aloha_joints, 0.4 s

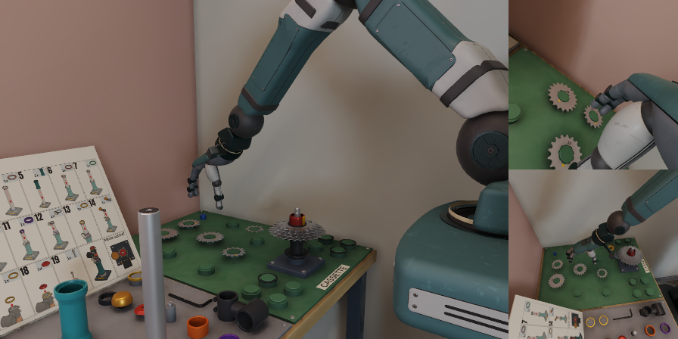R joints 9 37 102 -2 0, 681 -87 131, 9 -2 -100, 98 -16 9, 89, tips 15 -5 124, 21 99 126, 4 99 125. Torso joints 646. Base. Camera 4 632 405, 58 -79 -20, -81 -59 -1
[0.164, 0.649, 1.780, -0.027, -0.004, 0.93, 0.015, -0.005, 0.124, 0.021, 0.099, 0.126, 0.004, 0.099, 0.125, 0.646, 0.000, 0.000, 0.000]

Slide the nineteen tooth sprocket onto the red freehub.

[0.110, 0.877, 1.451, 0.014, 0.000, 0.93, 0.015, -0.006, 0.124, 0.021, 0.098, 0.126, 0.004, 0.099, 0.125, 0.646, 0.000, 0.000, 0.000]
